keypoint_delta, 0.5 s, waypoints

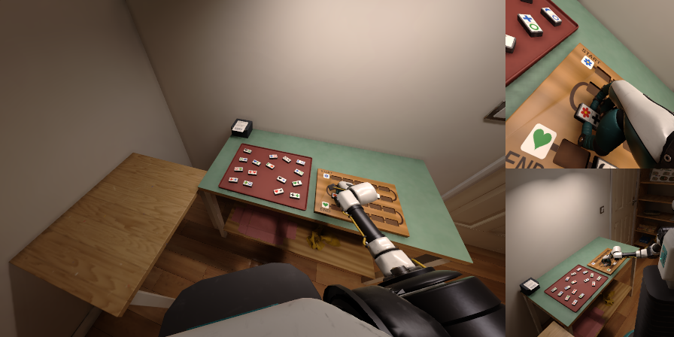R 415 724 444, -2 100 0, 28 1 96, 13, tips 18 27 107, 17 66 108, 6 45 63, -10 43 56, -22 41 51. Base. Camera 744, 0 75 66, 100 0 0

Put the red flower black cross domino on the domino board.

R500495500498501495501501506t499496500i500503500m500500500r500499500l500500500 B500500500
